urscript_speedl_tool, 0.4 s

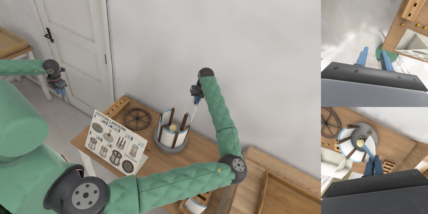R 320 805 818, 0 100 0, 100 0 7, 4. L -549 900 891, 0 100 0, 90 0 -43, 36. Base. Camera 1981, 8 73 68, 99 -11 0

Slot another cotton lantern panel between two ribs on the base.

speedl(in_tool([0.001, 0.000, 0.024, 0.00, 0.00, 0.00]), a=5) # right
rq_move(241) # right
speedl(in_tool([0.000, 0.000, 0.000, 0.00, 0.00, 0.00]), a=5) # left
rq_move(171) # left
set_base([0.000, 0.000, 0.000])
